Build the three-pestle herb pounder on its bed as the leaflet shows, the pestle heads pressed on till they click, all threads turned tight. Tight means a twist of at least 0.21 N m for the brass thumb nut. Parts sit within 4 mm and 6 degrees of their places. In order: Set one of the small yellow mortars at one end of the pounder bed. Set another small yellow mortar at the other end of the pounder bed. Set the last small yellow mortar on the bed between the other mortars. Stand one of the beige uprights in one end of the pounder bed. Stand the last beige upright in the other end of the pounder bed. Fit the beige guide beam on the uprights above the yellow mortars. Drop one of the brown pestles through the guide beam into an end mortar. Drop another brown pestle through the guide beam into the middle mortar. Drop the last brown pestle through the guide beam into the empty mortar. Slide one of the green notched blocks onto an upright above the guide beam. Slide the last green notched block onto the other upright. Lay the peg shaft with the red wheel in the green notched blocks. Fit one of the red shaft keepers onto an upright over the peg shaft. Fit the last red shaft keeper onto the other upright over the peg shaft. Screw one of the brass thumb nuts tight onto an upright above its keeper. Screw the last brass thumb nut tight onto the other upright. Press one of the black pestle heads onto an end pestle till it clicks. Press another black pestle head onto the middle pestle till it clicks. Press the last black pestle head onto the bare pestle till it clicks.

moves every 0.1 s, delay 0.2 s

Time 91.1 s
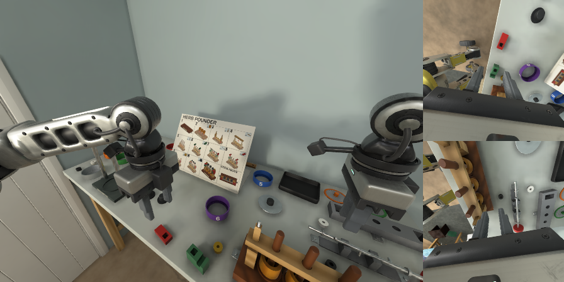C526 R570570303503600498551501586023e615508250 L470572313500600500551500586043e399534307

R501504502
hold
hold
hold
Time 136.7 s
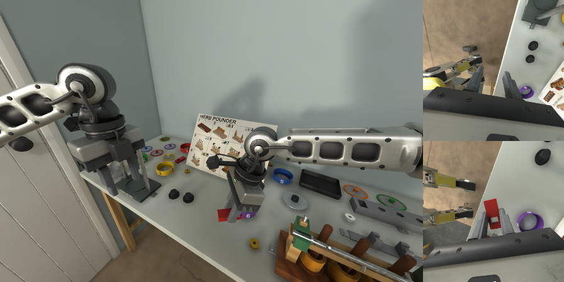C526 R514585317475597496483500599025e588522284 L450560318500600500551500586043e388532294

R546476486499466499500e523497482
R548478486499467499500e522494480
R546481486499471500500
R543485488499475500500
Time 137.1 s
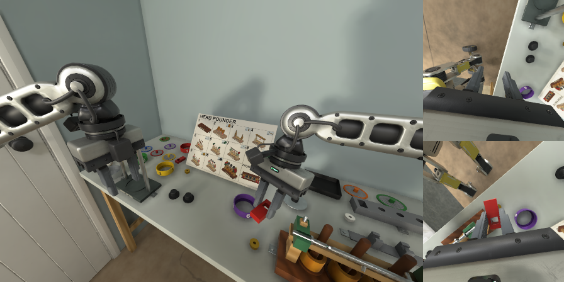C526 R533574312479597485438499578025e600521276 L450560318500600500551500586043e388532294

R536492490500481499500
R528498492500487499500
R517504496499493499500
R507507499499497500500
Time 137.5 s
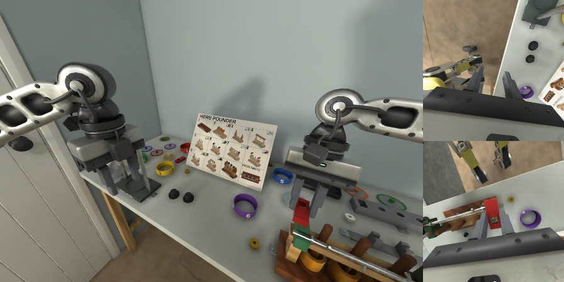C526 R550568307486597479415499553025e608521268 L450560318500600500551500586043e388532294

R502505500500499500500
hold
hold
hold
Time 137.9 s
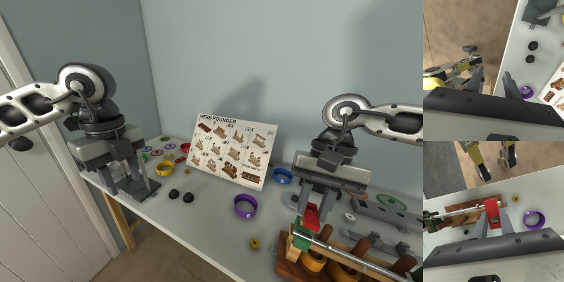C526 R553570306487597477413500549025e610522266 L450560318500600500551500586043e388532294

hold
R499508500
R499514500
R500516500
R501513500
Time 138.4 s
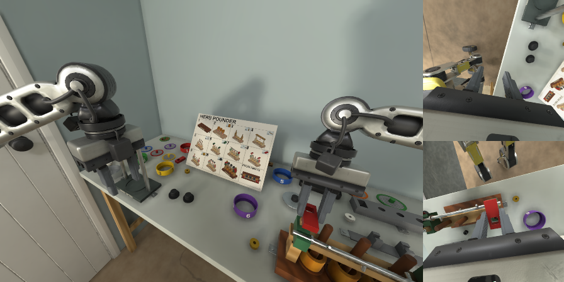C526 R553572306487597478413500549025e610523266 L450560318500600500551500586043e388532295

R500511500
R499509500
R500509500
R500508500
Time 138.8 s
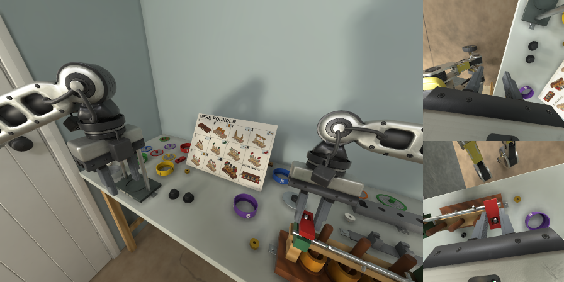C526 R553578306487597477413500549025e611526267 L450560318500600500551500586043e388532295

R500505500
hold
hold
R500501500500500500510
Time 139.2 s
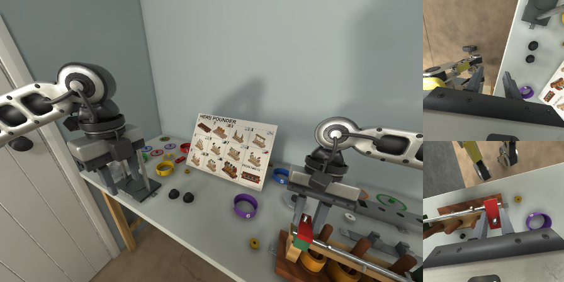C526 R553580306487597478413500549025e611527267 L450560318500600500551500586043e388532295

R500499500500500500508
R500490500e499492499
R500478499500501500500
R503472496502506499500
R506471491504514497500
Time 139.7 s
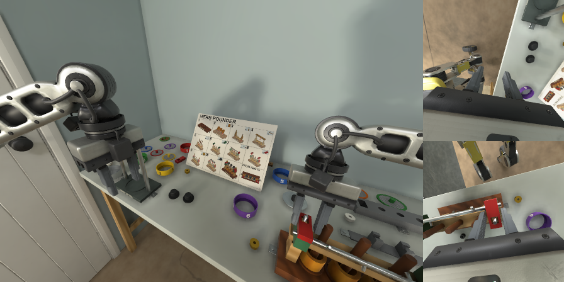C526 R553578306487597478413500549033e611526267 L450560318500600500551500586043e388532294

R511472484506523495500
R515475478507529494500
R517480475507531492500e515485466
R517483474506531492500e512487468
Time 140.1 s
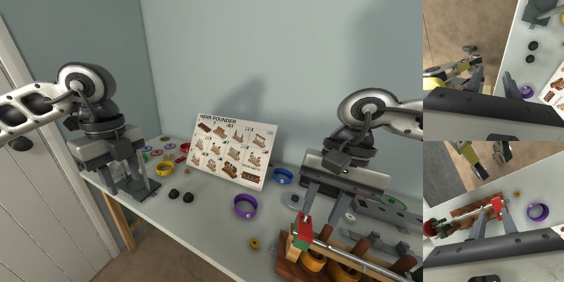C526 R556566302488598486425500566033e614519260 L450560318500600500551500586043e388532294

R516488476504527493500e510492472
R515494478502521494500
R511500484501514495500
R506504491500508497500
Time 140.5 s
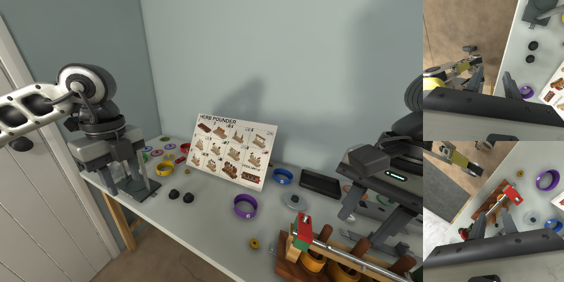C526 R563559291495600499460499592033e620515246 L450560318500600500551500586043e388532295

hold
hold
hold
hold
